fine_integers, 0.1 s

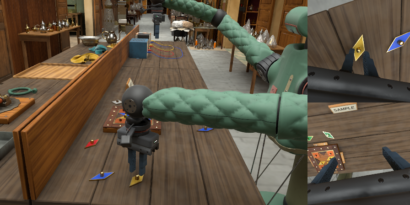R 686 -469 1131, 0 0 -100, 0 -100 0, 110. L 801 468 859, 0 0 -100, 83 -56 0, 22. Base. Camera 812 1147 1318, -7 -93 -35, -100 7 3
68597,-46903,113145,-31406,3,32,11000,80068,46779,85925,-27713,-14752,-53,2221,0,0,0

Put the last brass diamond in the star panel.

68635,-46877,113125,-31404,3,35,11000,80102,46842,84261,-27713,-14756,-38,2221,-2,-11,-1
